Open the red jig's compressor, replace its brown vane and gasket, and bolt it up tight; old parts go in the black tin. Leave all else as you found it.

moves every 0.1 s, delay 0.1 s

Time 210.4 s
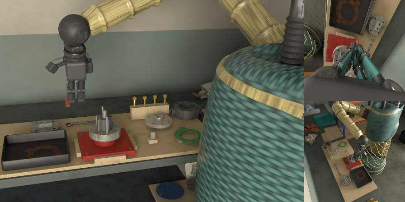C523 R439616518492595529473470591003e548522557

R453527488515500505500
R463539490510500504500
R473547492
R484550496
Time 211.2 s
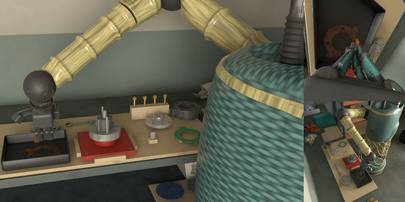C523 R417648511487588545475453585003e515535540

R501513500
R500507499
R500502499
hold
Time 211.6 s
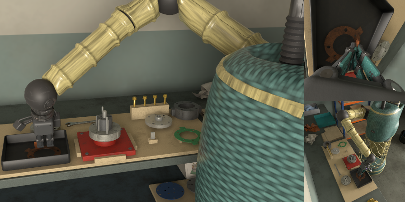C523 R417653511486588545475453585003e513539540

hold
hold
hold
R501500501
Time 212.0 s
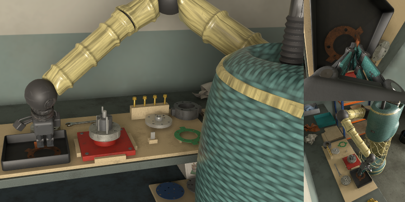C523 R417653511486588545475453585003e513539540

hold
R500500500
hold
hold
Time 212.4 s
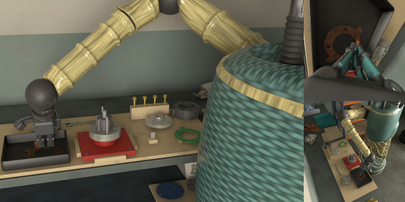C523 R417653512486588545475453585003e513538540

R500500500500500500519
hold
hold
hold
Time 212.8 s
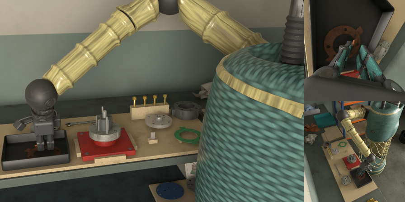C523 R417653512486588545475453585025e513539540

R500499500
R500494500
R500487500
R501480499
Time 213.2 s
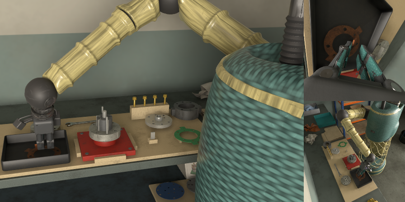C523 R417651512486588545475453585025e514538540

R501474499
R503463501
R508452502
R519449505499500500500
